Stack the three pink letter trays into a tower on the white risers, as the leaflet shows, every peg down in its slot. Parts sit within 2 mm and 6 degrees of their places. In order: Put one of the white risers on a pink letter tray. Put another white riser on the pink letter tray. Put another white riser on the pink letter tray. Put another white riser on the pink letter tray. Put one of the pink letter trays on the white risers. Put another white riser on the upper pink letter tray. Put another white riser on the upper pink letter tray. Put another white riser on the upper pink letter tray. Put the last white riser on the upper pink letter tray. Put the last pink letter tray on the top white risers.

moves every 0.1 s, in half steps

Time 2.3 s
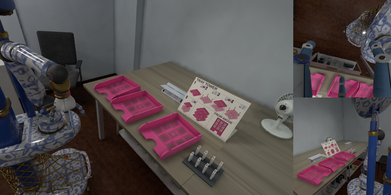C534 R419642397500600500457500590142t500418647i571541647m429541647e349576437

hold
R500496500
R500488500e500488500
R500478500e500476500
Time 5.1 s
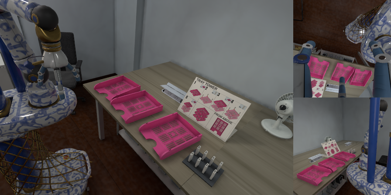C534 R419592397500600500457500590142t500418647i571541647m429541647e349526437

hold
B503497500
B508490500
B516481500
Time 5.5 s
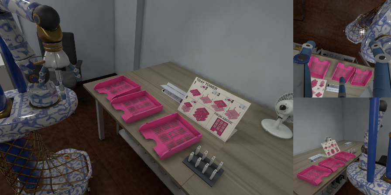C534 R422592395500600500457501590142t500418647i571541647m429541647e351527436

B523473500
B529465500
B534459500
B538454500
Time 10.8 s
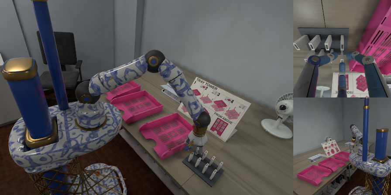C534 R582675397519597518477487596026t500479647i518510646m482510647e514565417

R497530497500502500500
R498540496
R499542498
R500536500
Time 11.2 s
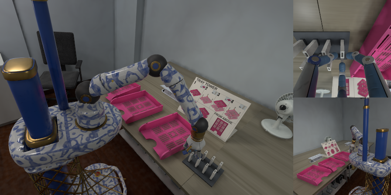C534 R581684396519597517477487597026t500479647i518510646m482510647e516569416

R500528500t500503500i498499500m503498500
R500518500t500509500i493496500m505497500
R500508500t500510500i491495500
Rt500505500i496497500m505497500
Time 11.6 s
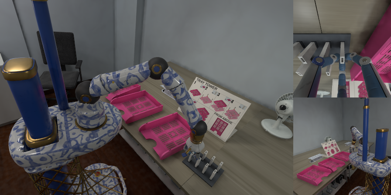C534 R581687396519597517477487597013t500487647i512507647m487508647e517572415

Rt500502500i498499500
Rt500503498i496497497m504497497
Rt500507496i492495495m507496495
Rt500507496i491494494m508496495
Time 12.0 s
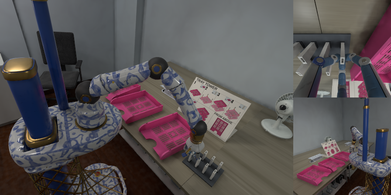C534 R581687396519597517477487597007t500488646i511507646m491505644e517572415

Rt500507497
R500496500t500505497i494494496m504498498
R500488500t500504498i495495497m502499499
R498478501
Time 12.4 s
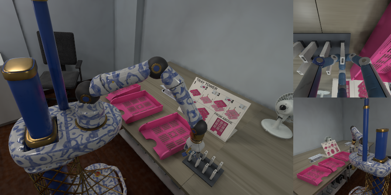C534 R581686396519597517478487597007t500488646i511507646m492505644e517571415

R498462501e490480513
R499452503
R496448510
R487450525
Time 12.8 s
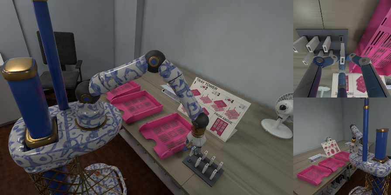C534 R580676398520597517478487597007t500488646i511507646m492505644e514565418

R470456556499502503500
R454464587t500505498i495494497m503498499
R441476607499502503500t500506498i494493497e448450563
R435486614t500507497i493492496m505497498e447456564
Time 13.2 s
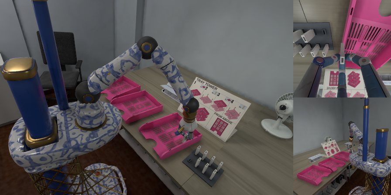C534 R570669417519597516479488597007t500488646i511507646m492505645e505555427

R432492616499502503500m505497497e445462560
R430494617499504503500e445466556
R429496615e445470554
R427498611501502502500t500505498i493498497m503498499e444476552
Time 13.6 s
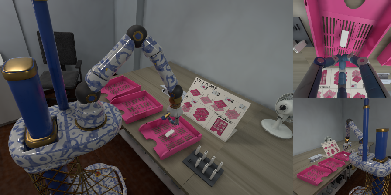C534 R558668438519597515481488597000t500491645i508502644m495503643e493547439

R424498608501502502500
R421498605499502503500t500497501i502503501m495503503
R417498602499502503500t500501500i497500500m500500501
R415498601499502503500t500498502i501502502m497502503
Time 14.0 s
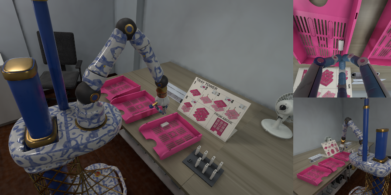C534 R541668460519597515483489598002t500490645i508504645m493505645e480543449

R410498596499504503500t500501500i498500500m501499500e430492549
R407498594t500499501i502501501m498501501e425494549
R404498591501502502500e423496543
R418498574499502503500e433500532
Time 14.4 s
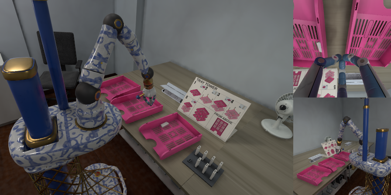C534 R520667483518597514485489598004t500490647i509505646m491505646e464541459

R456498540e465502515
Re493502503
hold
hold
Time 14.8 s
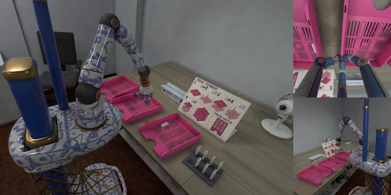C534 R517667486518598513486489598005t500490647i509505647m491505646e459541461

R503500497t500501500
R520506485509494505500t500505500i496498500m504498500
R540510472519488509500t500505500
R566514455529480516500t500505500i495497500m504498500e617506429
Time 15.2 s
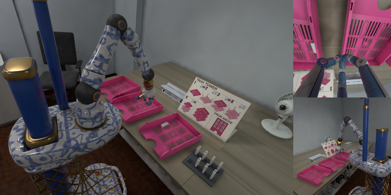C534 R520669483514597520482483597001t500493647i508505647m492505647e469541456

R581516446536476519500t500502499i498498499m502499499e628526428
R591520442539474520500t500505497i494496496m506496497
R592522440540474522500t500506497
R589526438539474525500i494496497
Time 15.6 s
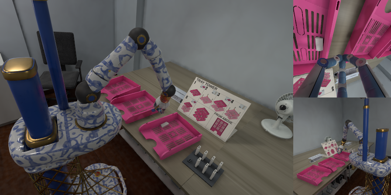C534 R537673472494590544471456585000t500493647i507504647m493504647e495550442

R584530441536474524500
R568540450528478521500
R549548462522484517500
R527546478513492510500
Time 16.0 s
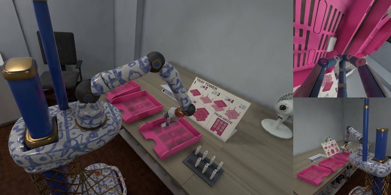C534 R552682462471575559467434568000t500494647i507504647m493504647e515572432

R511540491
R502522499t500505498i494497497
R500508500
hold
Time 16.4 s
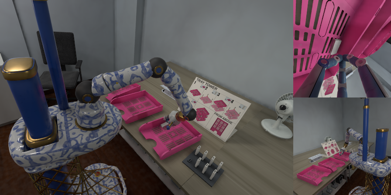C534 R552686461471575560467433567000t500494647i506504647m493505647e518578430

Ri495497497m505497497
Rt500504497
hold
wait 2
R496512506e502510510
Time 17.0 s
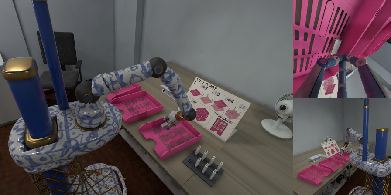C534 R552686461471575560467433567000t500493647i507504647m493504647e518577430

R492524512
R491528515
R491524515502500499500
R494518511
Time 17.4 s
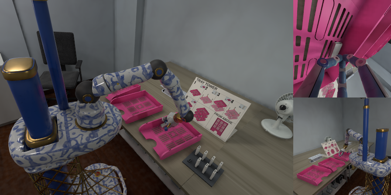C534 R551691464471574560467433567000t500493647i507504647m493504647e519581432

R496514506
R499514503
R498518501
R500516500
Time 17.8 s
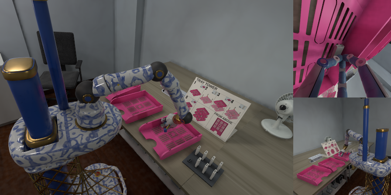C534 R550695465471574560467433567000t500493647i507504647m493504647e520583432

R500512500
R500508500500500500500t500504498
R501506497
R502502495i495498497
